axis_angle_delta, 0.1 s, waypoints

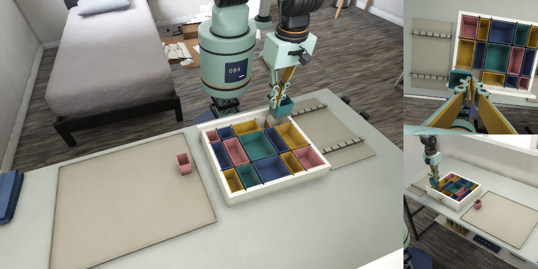R 529 -36 168, 0 -1 -100, -3 -100 1, 2. Camera 1055 -462 713, -64 18 -75, 32 95 -5

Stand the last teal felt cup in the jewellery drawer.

position: -0.1 0.2 -0.4; rotation: 0.98 0.20 -0.04 0.9; gripper: 0.0
